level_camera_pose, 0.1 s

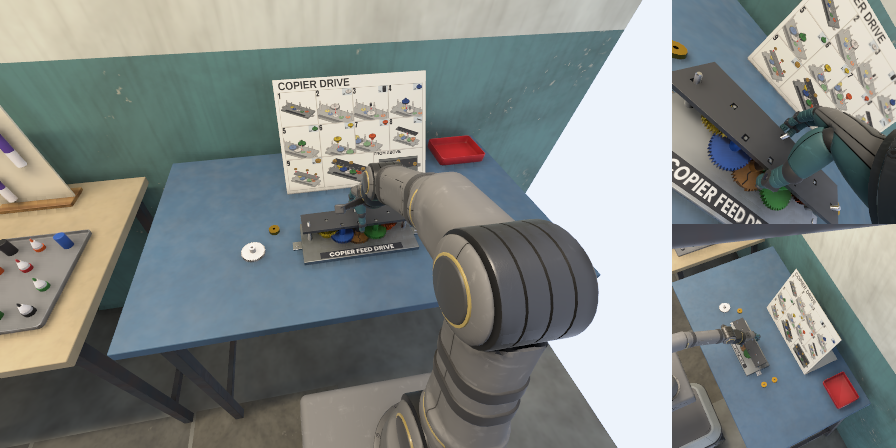R 54 510 509, 0 100 0, -17 0 99, 66, tips 12 -1 104, 20 78 105, 6 78 105. Base. Head -9 47. Camera 573, 0 73 69, 100 0 0
R513628377500600500483500599066t500500500i500500500m500500500 B500500500 E500500

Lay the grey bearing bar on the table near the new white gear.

R513628377500600500483500599057t500503500i500499500m500499500
